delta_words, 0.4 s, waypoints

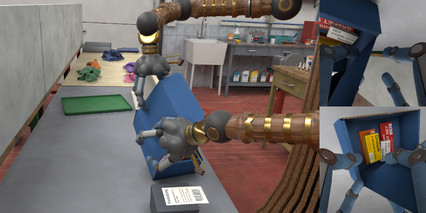R -2 340 1020, 12 99 -10, -54 -2 -84, 71, tips 0 -41 178, 44 1 179, -6 49 180, -42 0 179. L 1 423 840, -58 53 62, -11 70 -70, 64, tips 0 42 179, 45 -4 180, -2 -42 178, -41 0 179. Base. Camera 558, 2 33 95, 100 -6 0

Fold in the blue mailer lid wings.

R right 15 down 3 near 28 tipaway 9 cw 4 tipright 7 close 10i500503500m507487497r500500500 L down 10 near 8 tipnear 3 cw 2t500501500i493504498m505500500 B500500500
